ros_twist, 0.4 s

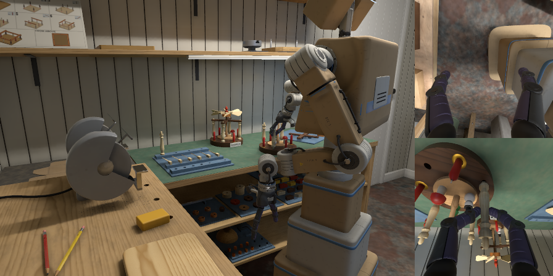R 436 -292 901, 50 -9 -86, 25 97 4, 10, tips 0 -12 145, 0 15 146. L 130 290 705, 0 0 -100, 0 -100 0, 126, tips 0 75 146, 0 -74 147. Base. Camera -336 1084 1263, 67 -71 -24, -73 -68 -1

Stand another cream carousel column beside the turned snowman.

right_twist: {linear: {x: 0.002, y: 0.001, z: -0.011}, angular: {x: 0.00, y: 0.00, z: 0.00}}
right_gripper: {position: 0.000}
right_thumb: {thumb_x: 0.000, thumb_y: -0.002, thumb_z: 0.003}
right_index: {index_x: 0.000, index_y: -0.002, index_z: -0.003}
left_twist: {linear: {x: 0.000, y: 0.000, z: 0.000}, angular: {x: 0.00, y: 0.00, z: 0.00}}
left_gripper: {position: 0.126}
left_thumb: {thumb_x: 0.000, thumb_y: 0.000, thumb_z: 0.000}
left_index: {index_x: 0.000, index_y: 0.000, index_z: 0.000}
cmd_vel: {linear: {x: 0.000, y: 0.000}, angular: {z: 0.000}}
